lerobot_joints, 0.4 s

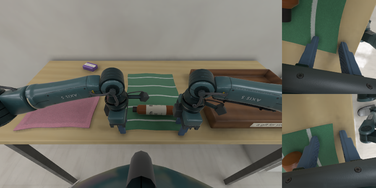R joints 74 46 -84 121 -102 88 -15, 371 -146 16, -1 5 -100, -100 1 1, 38. L joints 70 30 -80 113 -105 94 -10, 378 66 14, -1 -5 -100, -100 2 1, 37. Torso joints 363. Base. Head 0 45. Camera 111 0 444, 71 0 -70, 0 -100 0
{"right_j1.pos": 73.8, "right_j2.pos": 46.3, "right_j3.pos": -84.4, "right_j4.pos": 120.8, "right_j5.pos": -101.6, "right_j6.pos": 87.6, "right_j7.pos": -15.5, "right_grip.pos": 34, "left_j1.pos": 69.7, "left_j2.pos": 30.2, "left_j3.pos": -80.0, "left_j4.pos": 113.2, "left_j5.pos": -105.4, "left_j6.pos": 93.7, "left_j7.pos": -10.4, "left_grip.pos": 34, "t1.pos": 362.8, "forward.pos": 0.0, "left.pos": 0.0, "turn_left.pos": 0.0, "pan.pos": 0.1, "tilt.pos": 44.6}

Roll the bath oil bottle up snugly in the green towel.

{"right_j1.pos": 73.5, "right_j2.pos": 46.4, "right_j3.pos": -84.6, "right_j4.pos": 120.9, "right_j5.pos": -102.0, "right_j6.pos": 87.3, "right_j7.pos": -15.4, "right_grip.pos": 34, "left_j1.pos": 69.5, "left_j2.pos": 30.2, "left_j3.pos": -80.2, "left_j4.pos": 113.1, "left_j5.pos": -105.7, "left_j6.pos": 93.4, "left_j7.pos": -10.5, "left_grip.pos": 34, "t1.pos": 362.7, "forward.pos": 0.2, "left.pos": 0.0, "turn_left.pos": 0.0, "pan.pos": 0.2, "tilt.pos": 44.6}
